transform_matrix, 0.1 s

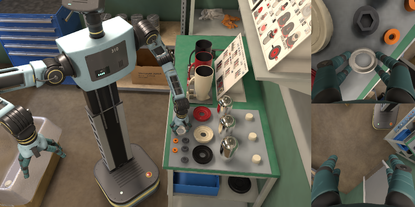R 381 -419 495, 0 0 -100, 0 100 0, 112, tips 19 -66 131, 19 66 131, -19 66 131, -19 -66 131. L 290 290 24, 0 0 -100, -28 -96 0, 52, tips 18 34 131, 19 -34 131, -19 -34 131, -19 35 131. Base. Camera 1029 -362 1284, -58 38 -72, 58 81 -4
right matrix: -1.000 0.000 -0.002 0.381 0.000 1.000 0.002 -0.419 0.002 0.002 -1.000 0.495; gripper: 0.112; thumb: 0.019 -0.066 0.131; index: 0.019 0.066 0.131; middle: -0.019 0.066 0.131; ring: -0.019 -0.066 0.131
left matrix: 0.960 -0.281 -0.005 0.290 -0.281 -0.960 -0.002 0.290 -0.004 0.004 -1.000 0.024; gripper: 0.052; thumb: 0.018 0.034 0.131; index: 0.019 -0.034 0.131; middle: -0.019 -0.034 0.131; ring: -0.019 0.035 0.131
base: 0.000 0.000 0.000

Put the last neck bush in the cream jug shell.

left matrix: 0.962 -0.273 0.003 0.288 -0.273 -0.962 -0.001 0.293 0.003 0.000 -1.000 0.043; gripper: 0.037; thumb: 0.018 0.026 0.130; index: 0.019 -0.020 0.129; middle: -0.019 -0.020 0.129; ring: -0.019 0.020 0.129
